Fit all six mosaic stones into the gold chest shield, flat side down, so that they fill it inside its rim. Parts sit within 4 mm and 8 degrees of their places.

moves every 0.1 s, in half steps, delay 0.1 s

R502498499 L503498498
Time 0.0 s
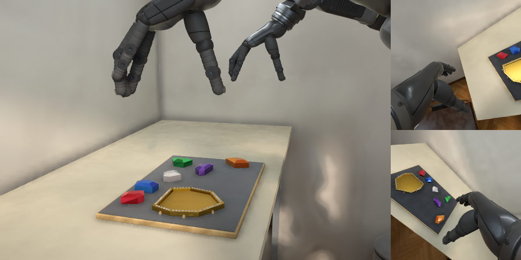C513 R539518477500600500401500514096t515488623i521606624m504606625r487607622l472604602e638485493 L493513367500600500599500487096t515512623i521394624m504394625r487393622l472396602e539496294

Rm500498500
Ri498500500m500481499r500489501l500498501
R502496496i496500500m500456485r500458494l502476507 L501498497
Ri495500500m502445462r502437467l506446496
Rm502459456r503449447l507439468
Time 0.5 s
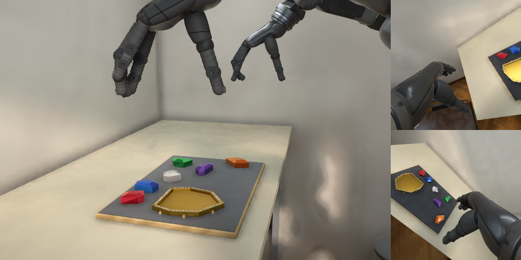C513 R539518477500600500401500514086t515488623i518605624m504572617r487577620l473589608e638485493 L493513367500600500599500487096t515512623i521394624m504394625r487393622l472396602e539496294

Ri498500500m502482469r502476457l505461455
Rl501488464
Rm500499494r500500496l500500486
Rm500500495r500500498l501500497
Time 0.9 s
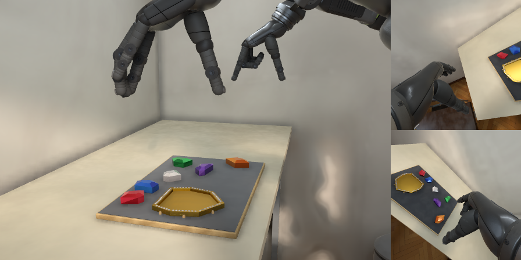C513 R539518476500600500401500514072t515488623i516605624m506544579r490539571l478538564e638485493 L493513367500600500599500487096t515512623i521394624m504394625r487393622l472396602e539496294

R502498499r500500498l501500498
R504500502500502500500r500500498
R507502507497506499500r500500498
R510502515496510501500r500500498l500501499
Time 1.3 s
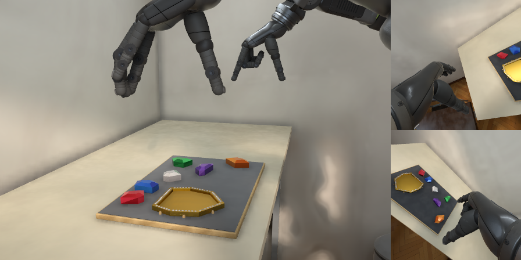C513 R539518477501600499401501515072t515488623i516605624m506544574r490539569l479538561e638485494 L493513367500600500599500487096t515512623i521394624m504394625r487393622l472396602e539496294

R515504522493514500500e513512505
R518510527492518498500r500501499l500501499e516516506
R520514533490520499500r500501499e519520507
R522520536487522499500e520528508
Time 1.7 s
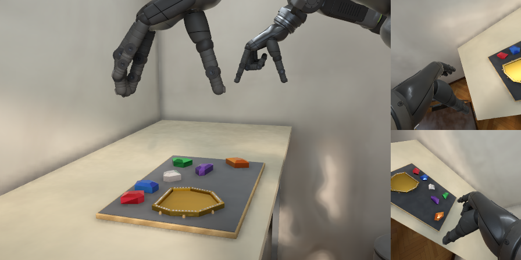C513 R542520482500600494403502525072t515488623i515605624m506544574r490539567l479539560e640488495 L493513367500600500599500487096t515512623i521394624m504394625r487393622l472396602e539496294

R523522538486526500500
R523528538484528498500
R522534536482530498500
R522540533479530495500
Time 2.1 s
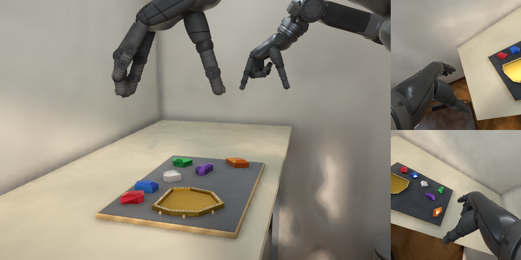C513 R546525490499599483409506541072t515488623i515605624m506544574r490540567l479539560e645495497 L493513367500600500599500487096t515512623i521394624m504394625r487393622l472396602e539496294

R519546528479530495500e509546513
R516550523478532493500e507554514
R508554516477530494500e497556514
R504556509477530491500e487556513
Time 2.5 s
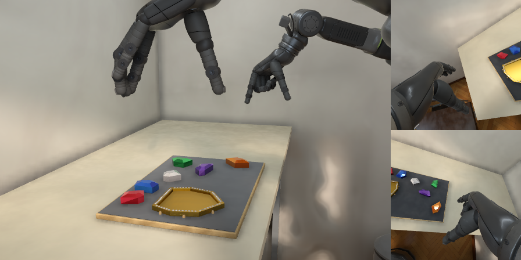C513 R549535495497595468421517558072t515488623i515605624m506544574r490540567l479539560e647504499 L493513367500600500599500487096t515512623i521394624m504394625r487393622l472396602e539496294

R496558501479528490500e483558514
R490556492481526489500e475552512
R484554484483524490500e467550512
R478552478485524488500e459544511
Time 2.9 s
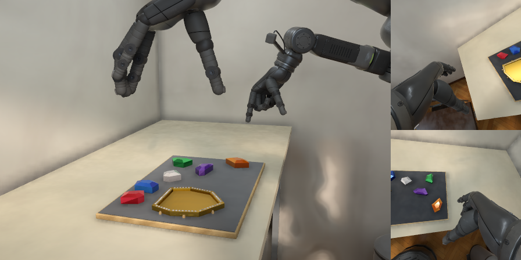C513 R548547495496589455435532569072t515488623i515605624m506544574r490540567l479539560e644514502 L493513367500600500599500487096t515512623i521394624m504394625r487393622l472396602e539496294

R473544470488522489500
R470542467491520487500
R469534465496516486500e441528506
R467528462503512486500e437518504
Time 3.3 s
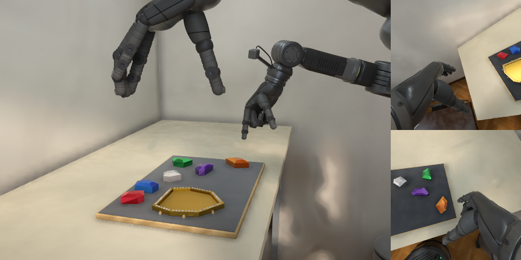C513 R542557489496586448448542574072t515488623i515605624m506544574r490540567l479539560e635522503 L493513367500600500599500487096t515512623i521394624m504394625r487393622l472396602e539496294

R467520462507510486500e435498500
R468514464511510488500e438488498
R470504470514510488500e442480496
R476500475518510490500e445476494
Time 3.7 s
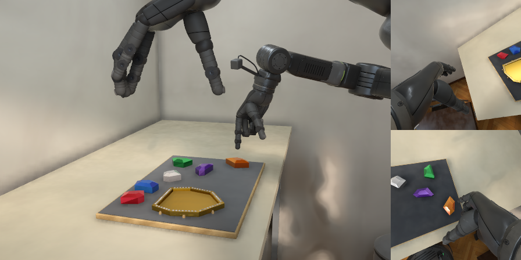C513 R535561482500588453458543580072t515488623i515605624m506544574r490540567l479539560e623523503 L493513366500600500599500487096t515512623i521394624m504394625r487393622l472396602e539496294

R478492481520510491500e448470491
R479486487523510494500e452466489
R483482492525510495500e456462489
R487478499525512495500e463460489
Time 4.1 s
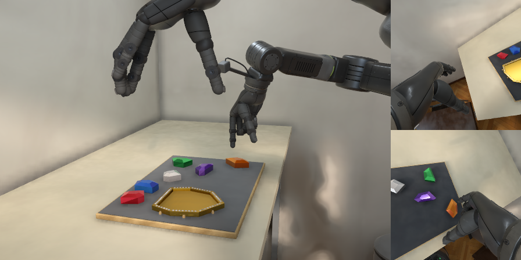C513 R531560479502594466466533588072t515488623i515605624m506544574r490540567l479539560e613518502 L493513367500600500599500487096t515512623i521394624m504394625r487393622l472396602e539496294

R489474502527512497500e467456486
R491470508526510499500e474458486 Le502496499
R494470509524510500500e480460485
R498472511522510500500e481464486
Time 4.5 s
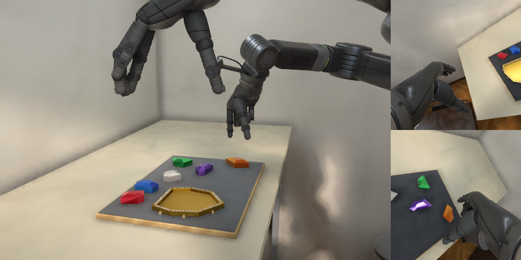C513 R528555481502599483474517595072t515488623i515605624m506544574r490540567l479539560e607509499 L493513367500600500599500487096t515512623i521394624m504394625r487393622l472396602e539495294

R498472511520510501500e484468487
R498472511516508502500e491472490
R501478509513506501500e494476492
R502482506511506502500e493484493
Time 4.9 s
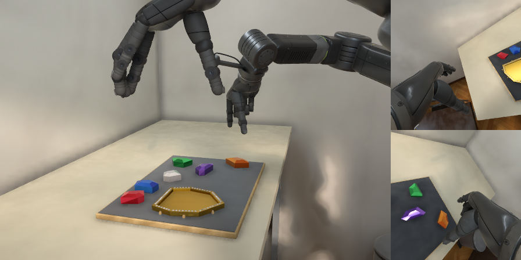C513 R527551484501600495480505598072t515488623i515605624m506544574r490540567l479539560e604503497 L493513367500600500599500487096t515512623i521394624m504394625r487393622l472396602e539496294

R502486503508504502500e497486495
hold
hold
R502498499
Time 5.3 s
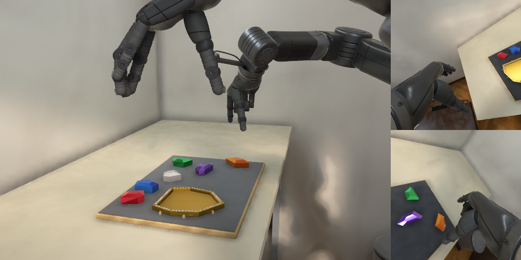C513 R528549486500600500482500598072t515488623i515605624m506544574r490540567l479539560e604500496 L493513367500600500599500487096t515512623i521394624m504394625r487393622l472396602e539496294

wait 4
R502496496
R504494495
hold
hold
hold
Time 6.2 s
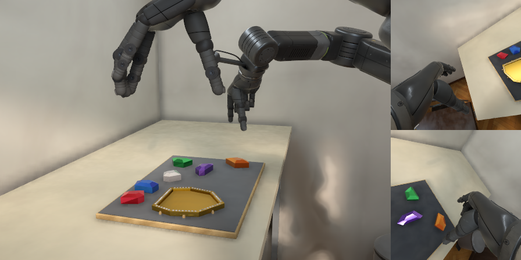C513 R528548485500600500482500598072t515488623i515605624m506544574r490540567l479539560e604500496 L493513367500600500599500487096t515512623i521394624m504394625r487393622l472396602e539496294

R502498499t500505501i500496501
R502502499t500510501i500490501
R502514499t500512501i500489501
R501526497t500513500i500487500
R501544497t500512500i500489500
R502558499i500490501m500500499r500500499l500500499
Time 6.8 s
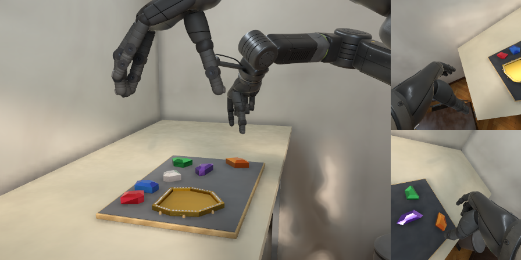C513 R528551485500600500482500598052t515501624i516593625m506544574r490540567l479539560e603501496 L493513367500600500599500487096t515512623i521394624m504394625r487393622l472396602e539496294

R503564498t500503500i500498500m501500500
R502558499t500507500i500493500
R501540497t500501500i499500500m500500501e492508498
R502522499l500500501
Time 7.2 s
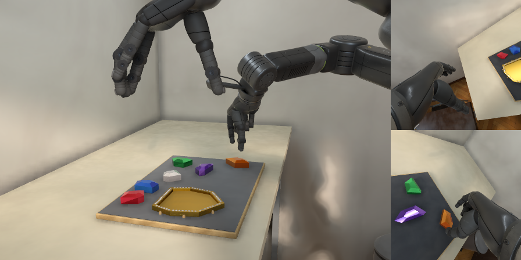C513 R528564485500600500482500598039t515509624i516584625m507544574r490540566l478539559e602505497 L493513367500600500599500487096t515512623i521394624m504394625r487393622l472396602e539496294

R502506496
R503500498
hold
hold
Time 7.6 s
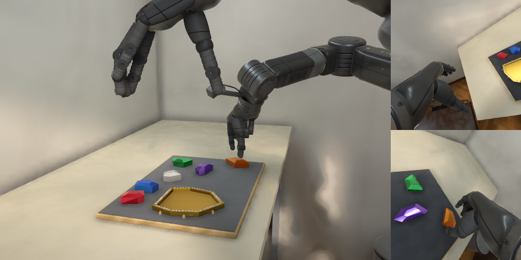C513 R528567485500600500482500598039t515510624i515584626m506544575r490540566l478539560e602506497 L493513367500600500599500487096t515512623i521394624m504394625r487393622l472396602e539496294

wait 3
R502500499
R503504498
R504508499
R503508498
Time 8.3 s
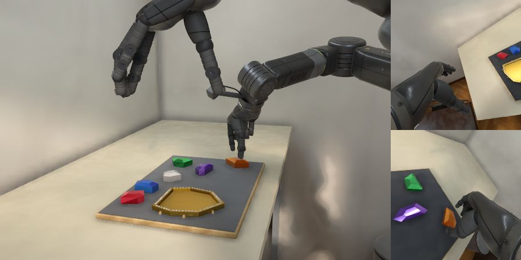C513 R528568485500600500482500598039t515510624i515584626m506544575r490540566l478539560e602506497 L493513367500600500599500487096t515512623i521394624m504394625r487393622l472396602e539496294

R502508499503500501500
R501508497
R502510499
R502510499
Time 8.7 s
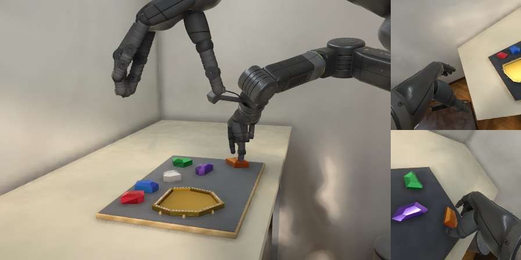C513 R528570486500600501482499598039t515510624i515584626m506544575r490540566l478539560e602507497 L493513367500600500599500487096t515512623i521394624m504394625r487393622l472396602e539496294

R502510499
R501510497
R501508497
R502508499
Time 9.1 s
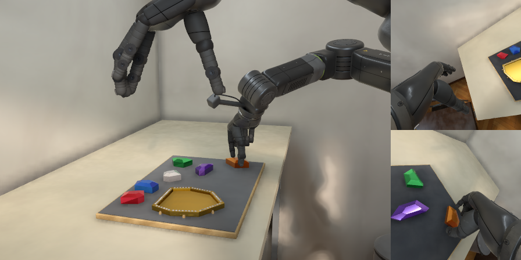C513 R528573486500600501482499598039t515510624i515584626m506544575r490540566l478539560e601508497 L493513367500600500599500487096t515512623i521394624m504394625r487393622l472396602e539496294

R502508499
R503510498
R502510499
R502510499
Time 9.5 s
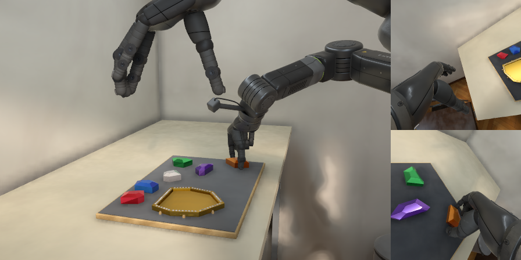C513 R528575486500600501482499598039t515510624i515584626m506544575r490540566l478539560e601509497 L493513367500600500599500487096t515512623i521394624m504394625r487393622l472396602e539496294

R502496499
hold
Ri501501499
hold
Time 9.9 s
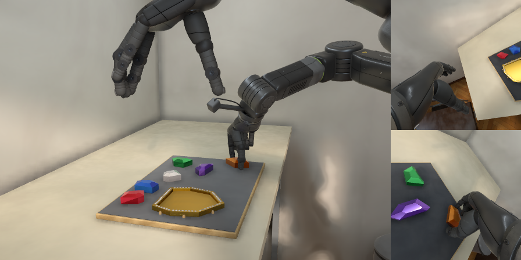C513 R528575486500600501482499598039t515509624i514584626m506544575r490540566l478539560e601509497 L493513367500600500599499487096t515512623i521394624m504394625r487393622l472396602e539496294

hold
hold
R501494497i500500501
R501492497
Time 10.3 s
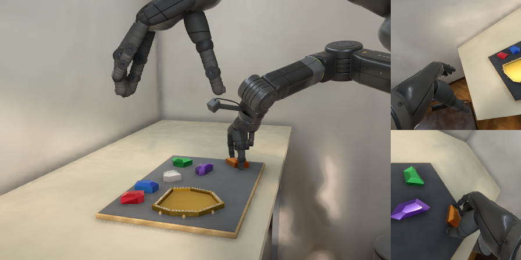C513 R528575486500600501482499598040t515509624i516585625m506544575r490540566l478539560e601509497 L493513367500600500599500487096t515512623i521394624m504394625r487393622l472396602e539496294

hold
R503494498
hold
R502496499
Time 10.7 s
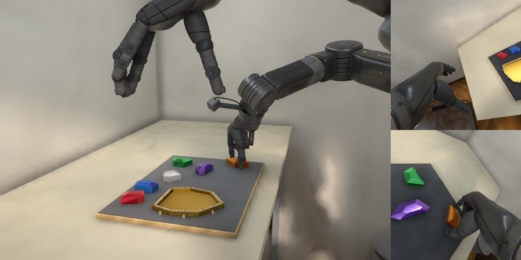C513 R528575486500600501482499598040t515509624i515585626m506544575r490540566l478539560e601509497 L493513367500600500599500487096t515512623i521394624m504394625r487393622l472396602e539496294

hold
Rt500505500i500495500
Rt500511500i500490500
Rt500511500i500489500
Rt500510500i500488500
Rt500499500i500497499
